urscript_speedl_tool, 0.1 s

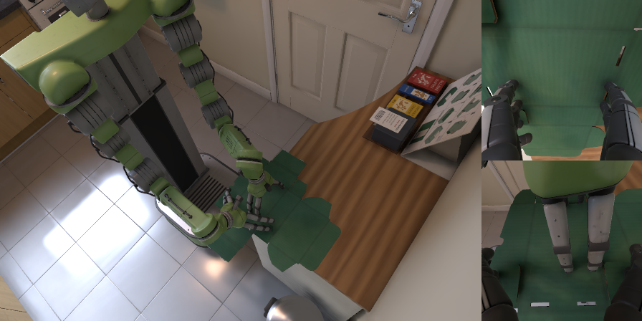R -130 1142 475, 45 71 54, 77 0 -64, 126, tips 18 -100 127, 18 101 129, -18 102 129, -18 -104 127. L -69 1144 505, 13 99 -11, 64 0 77, 126, tips 18 74 147, 18 -75 146, -18 -74 147, -18 74 147. Base. Camera 1962, -12 85 51, 99 14 0

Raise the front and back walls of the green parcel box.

speedl(in_tool([0.017, -0.004, -0.204, 0.00, 0.00, 0.00]), a=5) # right
rq_move(0) # right
set_thumb([0.000, 0.000, 0.000]) # right
set_index([0.000, 0.000, 0.000]) # right
set_middle([0.000, 0.000, 0.000]) # right
set_ring([0.000, 0.000, 0.000]) # right
speedl(in_tool([0.000, 0.000, 0.000, 0.00, 0.00, 0.00]), a=5) # left
rq_move(14) # left
set_thumb([0.000, 0.000, 0.000]) # left
set_index([0.000, 0.000, 0.000]) # left
set_middle([0.000, 0.000, 0.000]) # left
set_ring([0.000, 0.000, 0.000]) # left
set_base([0.000, 0.000, 0.00])
